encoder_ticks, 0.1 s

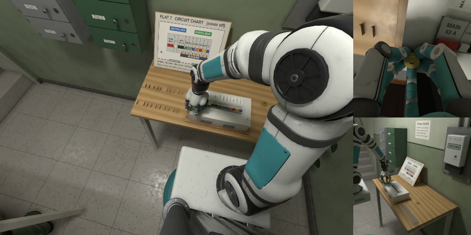R joints -30 13 130 0 38 163, 404 197 90, 0 0 -100, -68 -73 0, 19, tips 0 -18 146, 18 -5 146, 10 14 146, -10 13 145, -17 -5 146. Torso joints 685. Base. Camera 3 202 760, 43 10 -90, 23 -97 0
1709,2192,3523,2045,2475,3902,19,0,-18,146,18,-5,146,10,14,146,-10,13,145,-17,-5,146,685,0,0,2048

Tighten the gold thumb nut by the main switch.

1708,2191,3521,2046,2478,3810,20,0,-19,145,17,-5,146,10,14,146,-10,14,145,-17,-6,146,685,0,0,2048
